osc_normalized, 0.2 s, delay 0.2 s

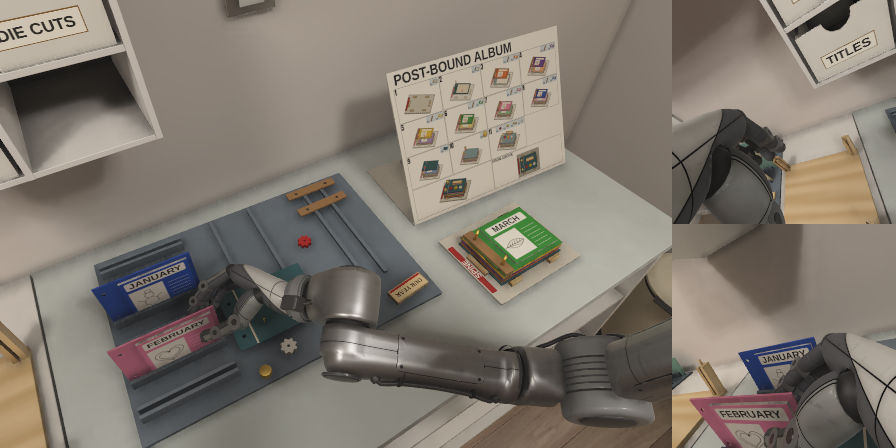R 646 -50 872, 40 75 -53, 91 -41 10, 23, tips 15 31 135, 25 70 135, 6 70 135, -12 71 131. L 673 252 1166, 0 0 -100, -100 0 0, 104, tips 9 10 133, 25 -112 135, 7 -113 135, -11 -113 131. Base. Camera 280 118 1473, 40 -54 -74, -81 -59 0

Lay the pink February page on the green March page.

[0.000, 0.000, 0.000, 0.000, 0.000, 0.000, 0.88, 0.004, 0.018, 0.000, 0.000, -0.029, 0.001, 0.000, -0.027, 0.001, 0.000, -0.025, 0.000, 0.000, 0.000, 0.000, 0.000, 0.000, 0.000, -1.00, 0.000, 0.000, 0.000, 0.000, 0.000, 0.000, 0.000, 0.000, 0.000, 0.000, 0.000, 0.000, 0.000, 0.000, 0.000]
